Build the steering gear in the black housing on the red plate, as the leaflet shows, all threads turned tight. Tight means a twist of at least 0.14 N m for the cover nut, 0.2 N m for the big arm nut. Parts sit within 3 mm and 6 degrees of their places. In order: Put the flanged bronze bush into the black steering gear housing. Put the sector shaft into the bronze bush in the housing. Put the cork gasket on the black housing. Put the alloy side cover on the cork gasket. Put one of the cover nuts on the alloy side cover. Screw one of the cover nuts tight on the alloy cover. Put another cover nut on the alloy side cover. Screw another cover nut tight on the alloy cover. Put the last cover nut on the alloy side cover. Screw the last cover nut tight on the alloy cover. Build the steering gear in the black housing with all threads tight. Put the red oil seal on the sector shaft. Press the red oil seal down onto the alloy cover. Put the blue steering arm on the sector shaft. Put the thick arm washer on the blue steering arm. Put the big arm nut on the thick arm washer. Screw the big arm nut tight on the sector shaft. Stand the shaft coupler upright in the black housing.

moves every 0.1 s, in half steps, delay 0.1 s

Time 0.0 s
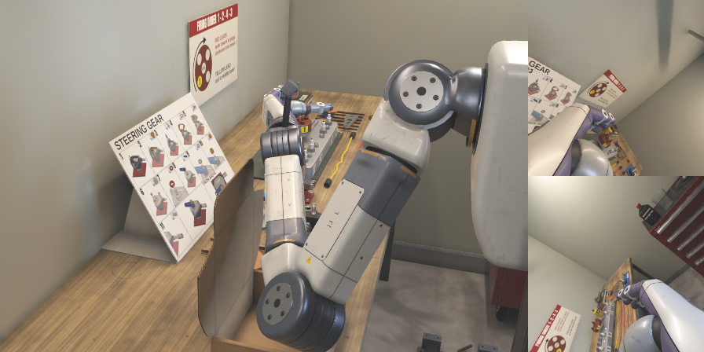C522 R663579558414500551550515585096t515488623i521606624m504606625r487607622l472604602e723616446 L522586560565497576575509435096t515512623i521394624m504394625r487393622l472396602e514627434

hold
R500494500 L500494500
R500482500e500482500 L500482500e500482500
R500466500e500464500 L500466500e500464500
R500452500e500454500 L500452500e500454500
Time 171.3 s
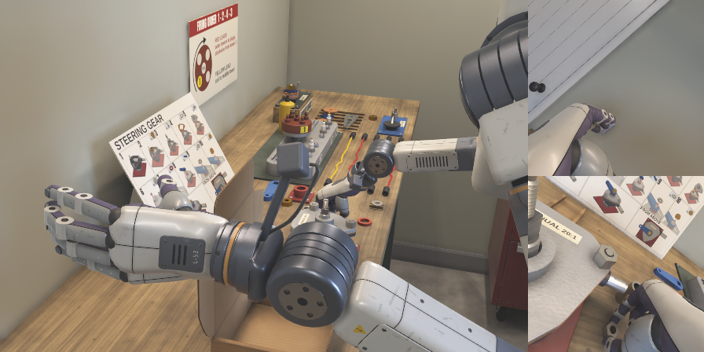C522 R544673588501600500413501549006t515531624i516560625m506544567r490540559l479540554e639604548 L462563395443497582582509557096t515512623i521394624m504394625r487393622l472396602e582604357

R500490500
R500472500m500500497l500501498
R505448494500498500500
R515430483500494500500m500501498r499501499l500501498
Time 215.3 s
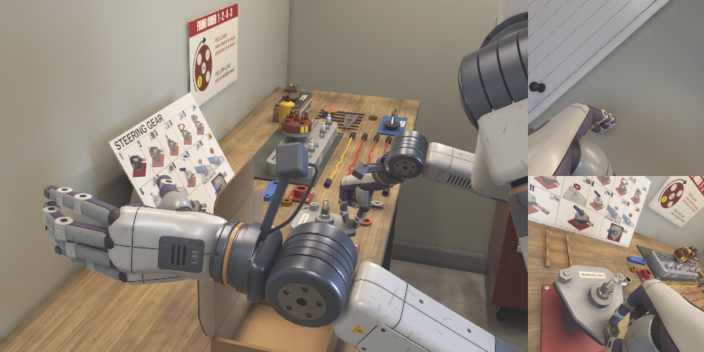C522 R550651553492600503449494586005t512532624i517559626m507544566r490541558l479541553e647616512 L462563395443497582582509557096t515512623i521394624m504394625r487393622l472396602e582604357

R503500500499516502500t509529488m500501498r499501498
R503500500500516500500
R503500500500514500500
R503500500498514499500t511529487m500500499r500501499
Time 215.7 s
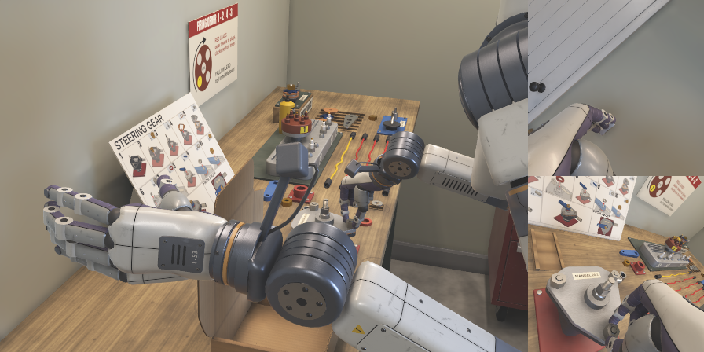C522 R550651553492600503459494591005t511532624i517559626m507545563r490542556l478541551e644618507 L462563395443497582582509557096t515512623i521394624m504394625r487393622l472396602e582604357

R503500500498514499500e491502496
R503500500500512500500e494502505
R503500500500510500500e499500512
R503500500500510500500t513529487e496500512
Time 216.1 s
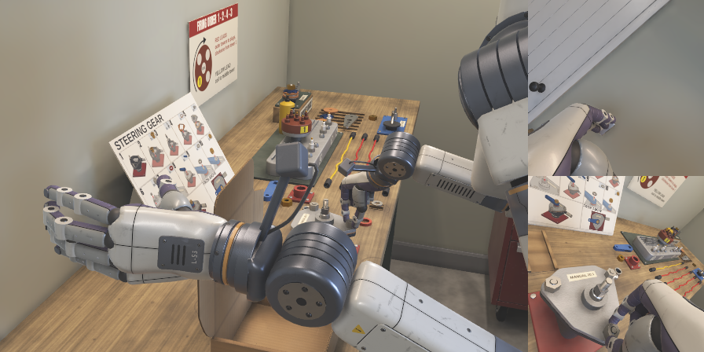C522 R550651553492600503467495594005t511532623i517559626m507545563r490543556l478541551e642618508 L462563395443497582582509557096t515512623i521394624m504394625r487393622l472396602e582604357

hold
hold
hold
R503500500498498499500t507516495i502484494
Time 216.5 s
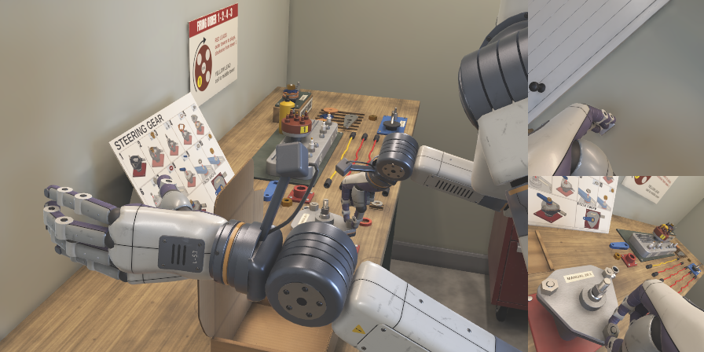C522 R550651554492600503470495595005t512532623i517559626m507545562r490543556l478541551e642618509 L462563395443497582582509557096t515512623i521394624m504394625r487393622l472396602e582604357

R503500500500494500500t499500500i500499500
R503500500500492500500t500498500i500502500
R503500500500488500500t500496500i499504500
R500500500501478498500t502494500i499507499m500499503r500499502l500499502
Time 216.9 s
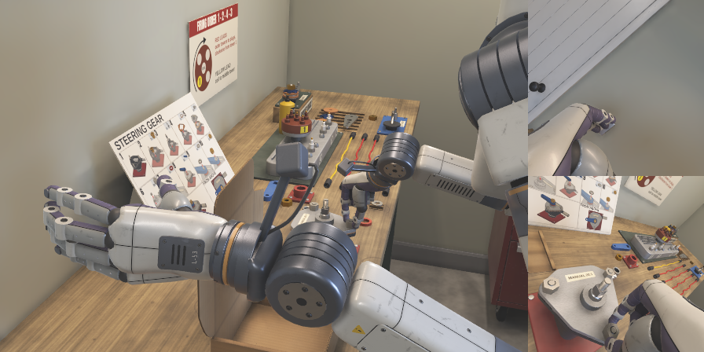C522 R550651553492600503466495594008t511530624i517562626m507545562r490543556l478541551e644617510 L462563395443497582582509557096t515512623i521394624m504394625r487393622l472396602e582604357

R500498500503464500500t502495500i498507499m500499507r500498506l500499504
R500498500504440498500t503498501i499504500m500498507r500499505l500499503
R502498501506420499500i499501500m500499507r500499503l501499505e569444609
R502498501506412499500m500500502r500500502
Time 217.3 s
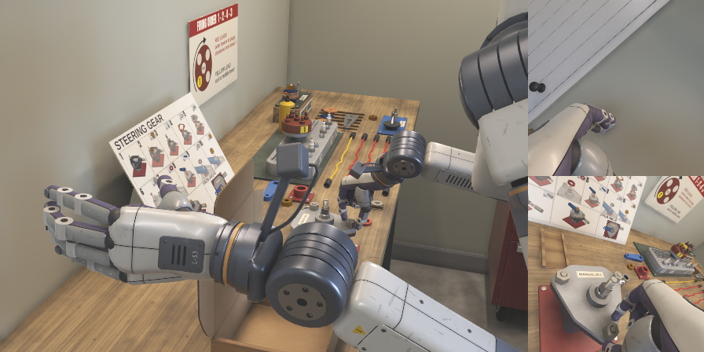C522 R550650553493600503438493578016t514525624i516568626m507543569r490541561l478540555e653611524 L462563395443497582582509557096t515512623i521394624m504394625r487393622l472396602e582604357

R502500501506408499500t501501500m499500502r500500502l501499504
R498500499507406497500m499500502r500500502l500500502
R498500499507410497500r500500502
R499500502504422498500r500500502l500500501
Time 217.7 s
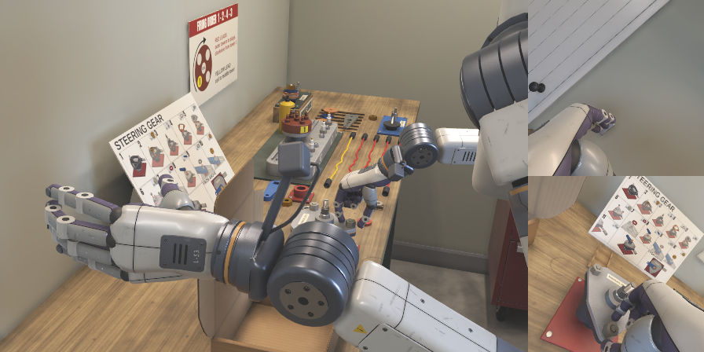C522 R550650553493600503403492525014t515526624i515568625m506542572r490541563l479539559e659592552 L462563395443497582582509557096t515512623i521394624m504394625r487393622l472396602e582604357

R502500504503438500500m500501502r500500502
R502500504502464501500
hold
Rr500500501
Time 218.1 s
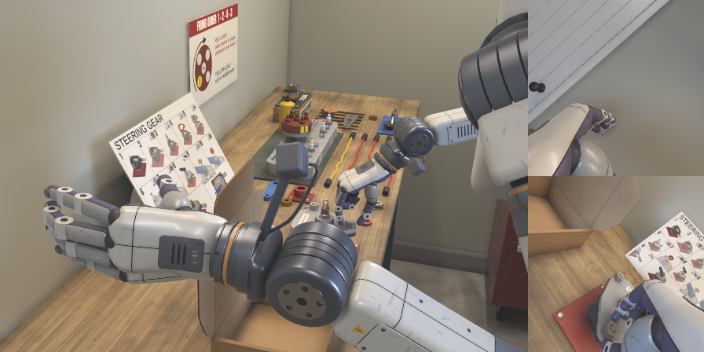C522 R550651554492600503401493489014t515526624i515568625m506543574r490541565l479539560e657581563 L462563395443497582582509557096t515512623i521394624m504394625r487393622l472396602e582604357

Rt500505500i500495500
hold
Ri500495500
Rt500504500i500495500
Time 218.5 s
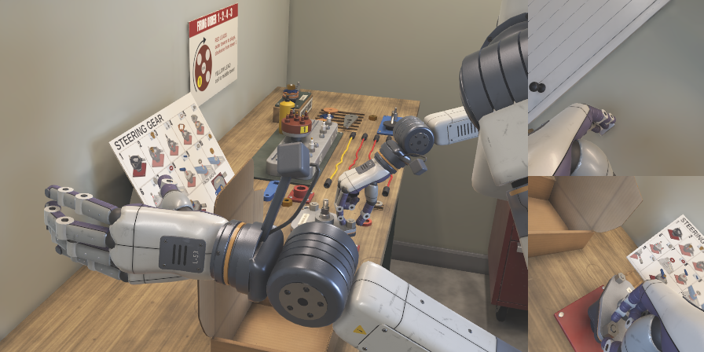C522 R551651553492600503401492489008t515530624i515564626m506543574r490540566l479539560e657581563 L462563395443497582582509557096t515512623i521394624m504394625r487393622l472396602e582604357

Rt500504500i500495500
Rt500504499i500495499
Rt502515495i503484494m500500497r500500498l500500498
Rt503526489i505474488r500500497l501500497
Rt504529487i506471486m500500497
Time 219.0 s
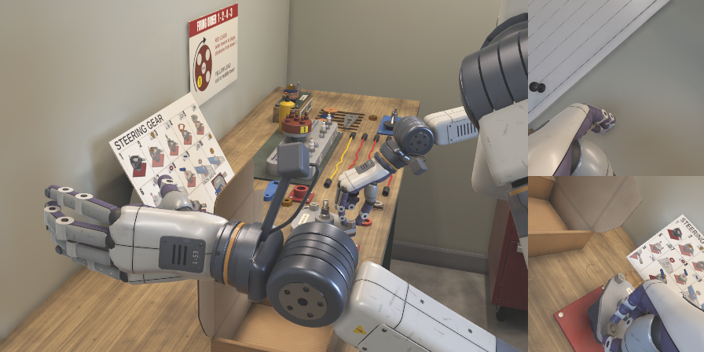C522 R550651554492600503401492489005t515533624i516561625m506544573r490540565l478539559e657581563 L462563395443497582582509557096t515512623i521394624m504394625r487393622l472396602e582604357

R500500500498510499500t503530487i505471486m500500497r500500497l501501497
R500500500497522500500m500500497r500500497
R500498500497528500500m500500497l500500498
R500500500499526502500i505471486m500500497r500500497l500500498
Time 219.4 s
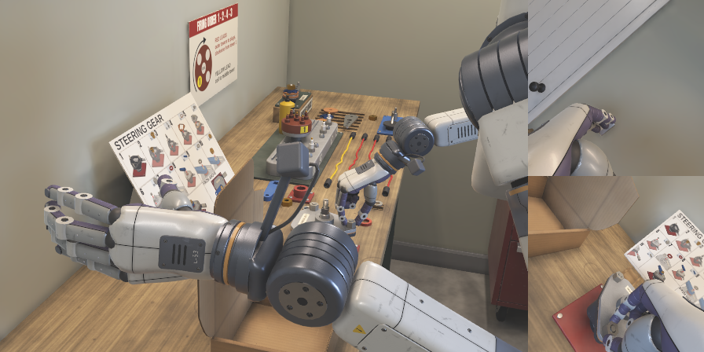C522 R550651554492600502400492498004t514533624i517561625m506544569r490540561l479540555e658585559 L462563395443497582582509557096t515512623i521394624m504394625r487393622l472396602e582604357

R500500500500524500500
R500500500500520500500t507530487m500500497r500501497l500501498
R499500502500520500500
R500498503499520502500m500500497r500501498l500501498
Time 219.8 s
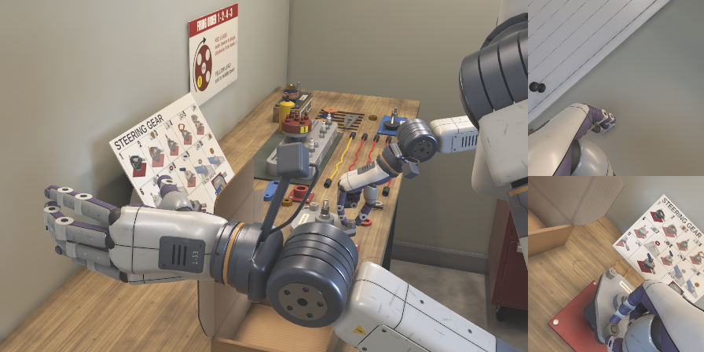C522 R550651553493600503401492514004t511533624i516560625m506544566r490541558l479540553e659590553 L462563395443497582582509557096t515512623i521394624m504394625r487393622l472396602e582604357

R500500503499518502500
R500500503499516502500
R502498504500516500500t511530487m500501498r499501499l500501499
R502498504500516500500
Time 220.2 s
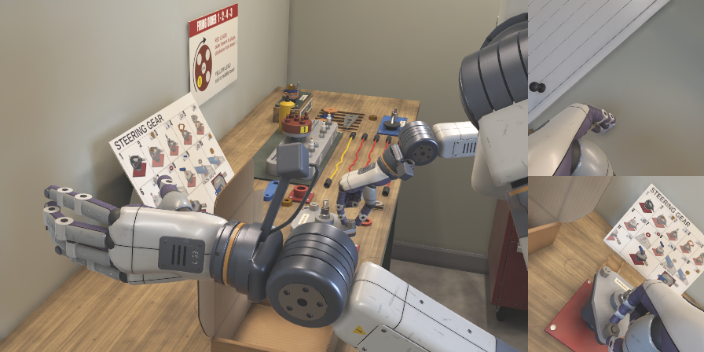C522 R550651553492600502404492526004t509534624i516560625m506544564r490541557l478541551e660595548 L462563395443497582582509557096t515512623i521394624m504394625r487393622l472396602e582604357

R502500504500514500500
R502500504500510500500t513530487i505472487r500501499
R502498504500506500500
hold
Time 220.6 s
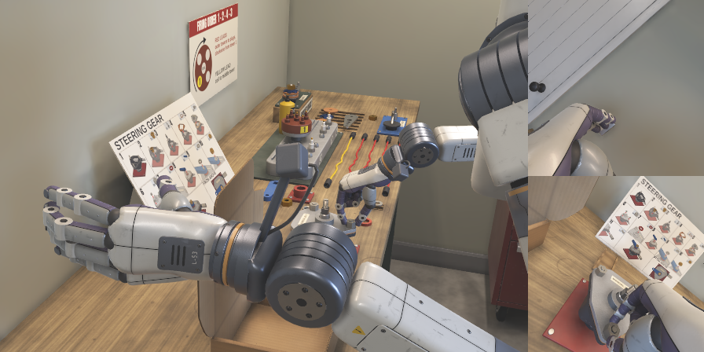C522 R550651553492600503406492534004t509534624i516560625m506545562r490543556l478542551e660597545 L462563395443497582582509557096t515512623i521394624m504394625r487393622l472396602e582604357

Rt515530487
hold
hold
R502500504501490498500t508516495i502485495
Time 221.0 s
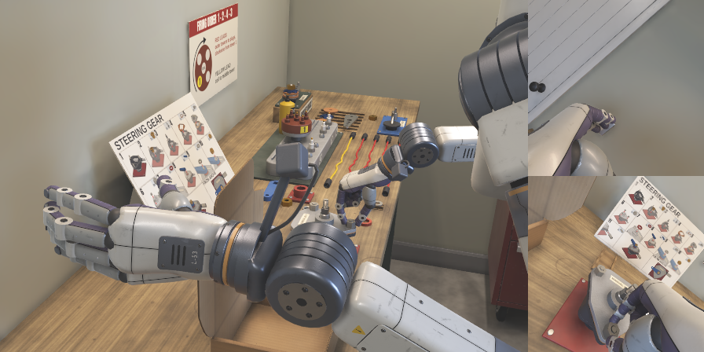C522 R550651553492600502406492534004t510533624i517560625m506545562r490543556l478542551e660597545 L462563395443497582582509557096t515512623i521394624m504394625r487393622l472396602e582604357

R502500504501480498500t499500500i500499500
R500500503503478500500t499498500i499502500
R500500503503480500500t499496500i499504500
R502500501500486500500t501493500i499506500m500500502r500499502l500499501
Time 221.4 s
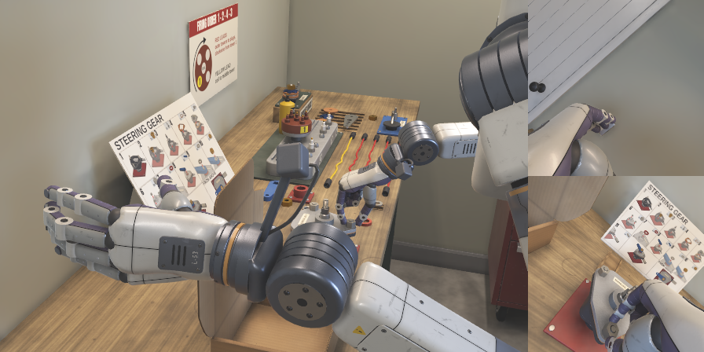C522 R550651554492600503403492523008t510531624i516563626m506545562r490543556l478542551e660592551 L462563395443497582582509557096t515512623i521394624m504394625r487393622l472396602e582604357

R500498500t503494500i499507499m500499507r500497503l501497503
R500484497t504496500i499503499m500498508r500498506l500499504
R500466497t503499500m500499508r500499504l500499503
R500448500t502500500i500499500m500499504r500500503l501499506
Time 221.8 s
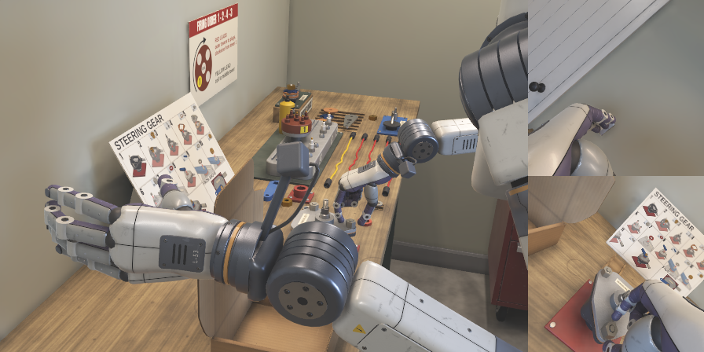C522 R550648554492600502402492518016t513525624i515569625m506543569r490540560l478540554e660590553 L462563395443497582582509557096t515512623i521394624m504394625r487393622l472396602e582604357

R500438500m500500502r500500502
R500440500m500500502r500500502
R500452500r500500502
R500474500m500501502r500500502
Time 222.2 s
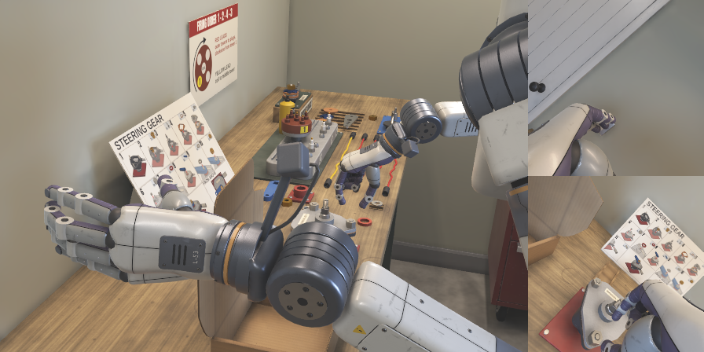C522 R550637553492600502402492518016t514525624i515568625m506543573r490540563l479539559e660585557 L462563395443497582582509557096t515512623i521394624m504394625r487393622l472396602e582604357

Rt501501500r500500502
R500500500r500500502
hold
hold
Rt500499501i500502501
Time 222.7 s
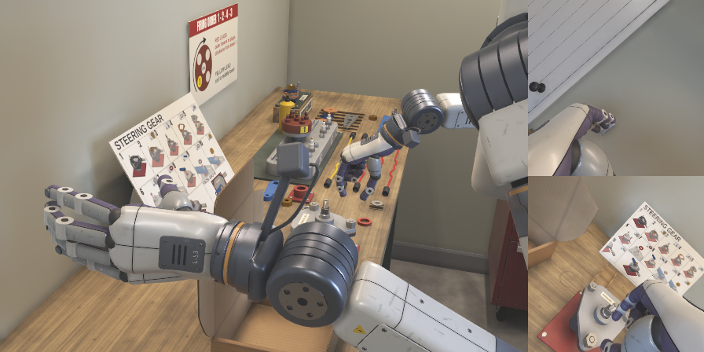C522 R550635554492600502402492518015t515526624i515568625m506543574r490540566l479539559e660585558 L462563395443497582582509557096t515512623i521394624m504394625r487393622l472396602e582604357

Rt500491502i499511502
Rt500478502i499524502
Rt500468499i500530499
Rt500471497i501525496
hold
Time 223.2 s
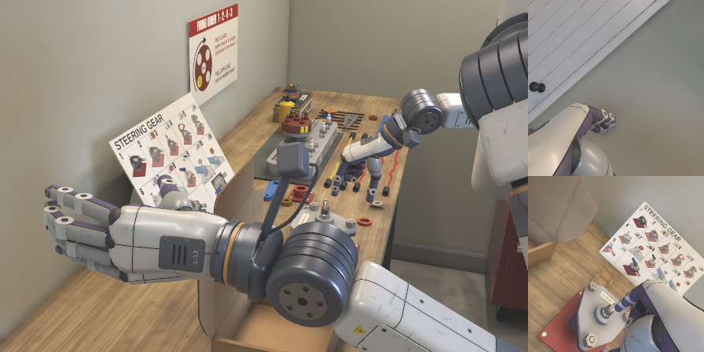C522 R550635554492600502402492518055t515500626i515596626m506544574r490540566l479539559e660585558 L462563395443497582582509557096t515512623i521394624m504394625r487393622l472396602e582604357

hold
hold
hold
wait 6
R508514526501498498500t500506501i499498500
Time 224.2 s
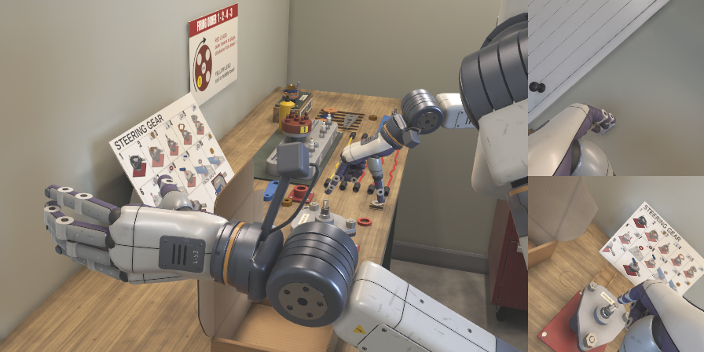C522 R550635554492600502402492518069t515488623i515601625m506544574r490540566l479539559e660585558 L462563395443497582582509557096t515512623i521394624m504394625r487393622l472396602e582604357

R520528554501492498500t500515501i499489500
R530544578500484497500t500515499
R533552591499478494500t500512495i500494499
R536556600499474494500t500510488i500492488
